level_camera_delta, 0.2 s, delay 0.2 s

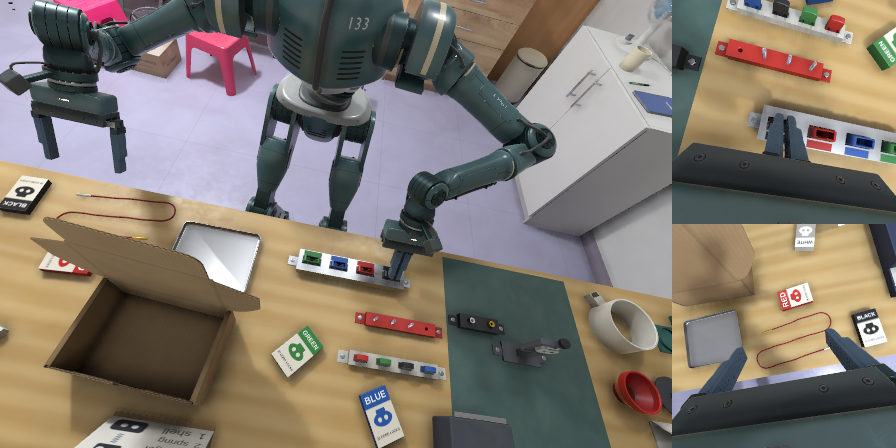R -378 495 397, -6 87 -49, -99 0 13, 110. L 251 626 272, -6 87 -49, -99 0 13, 4. Base. Camera 676, 15 84 52, 98 -18 0

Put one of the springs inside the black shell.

R500500500 L500500500500500500511 B500500500
